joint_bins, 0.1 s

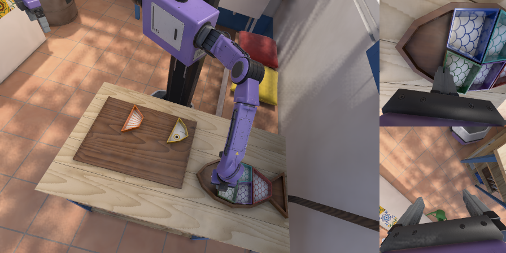R joints 150 4 -26 90 31 -72 -10, 506 -430 222, 0 0 -100, 0 100 0, 94. L joints 130 48 -11 66 -16 -62 21, 460 650 46, -6 12 -99, -50 86 14, 3. Torso joints 677. Base. Camera 808 563 879, -49 -20 -85, -62 76 19

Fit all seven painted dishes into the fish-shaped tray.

128 128 128 128 128 128 128 255 126 128 129 127 128 128 128 1 128 128 128 128
